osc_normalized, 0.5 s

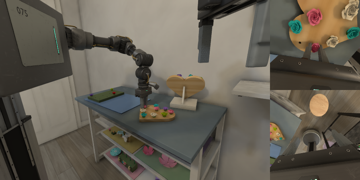R 574 -234 336, 0 0 -100, 0 -100 0, 110. L 487 293 37, 0 0 -100, -70 -71 0, 23. Camera 411 -453 345, 3 97 -26, 100 -4 -5

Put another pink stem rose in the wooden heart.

[0.000, 0.000, 0.000, 0.000, 0.000, 0.000, -1.00, 0.005, 0.001, 0.003, 0.000, 0.000, 0.000, 0.32]
